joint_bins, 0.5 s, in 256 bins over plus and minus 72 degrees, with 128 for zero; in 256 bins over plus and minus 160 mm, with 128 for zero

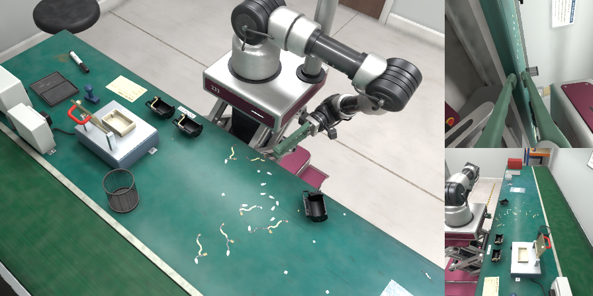R joints -90 88 22 126 -71 99 -53, 162 202 3, 98 -17 -8, 8 0 100, 12. Torso joints 168. Camera 884 546 982, -49 -38 -78, -64 77 2

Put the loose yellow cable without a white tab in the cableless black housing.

130 128 125 129 125 127 129 31 128
